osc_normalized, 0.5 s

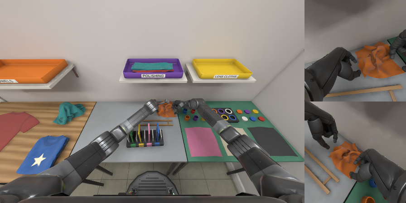R 570 -176 55, -7 30 -95, 95 31 3, 16, tips 15 25 124, 15 69 126, 7 43 74, -10 40 66, -22 39 59. L 582 -39 64, 11 -27 -96, -98 -22 -5, 16, tips 15 -25 125, 15 -69 126, 6 -43 74, -10 -40 66, -21 -39 59. Base. Head 0 47. Camera 72 -2 703, 68 0 -73, 0 -100 0

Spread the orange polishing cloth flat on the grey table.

[0.018, -0.002, -0.155, 0.069, 0.007, 0.038, 0.66, 0.000, 0.000, 0.000, 0.000, 0.000, 0.000, 0.000, 0.000, 0.000, 0.000, 0.000, 0.000, 0.000, 0.000, 0.000, -0.016, -0.021, -0.182, 0.087, -0.007, -0.002, 0.65, 0.000, 0.000, 0.000, 0.000, 0.000, 0.000, 0.000, 0.000, 0.000, 0.000, 0.000, 0.000, 0.000, 0.000, 0.000, 0.000, 0.000, 0.000, 0.000, 0.000]
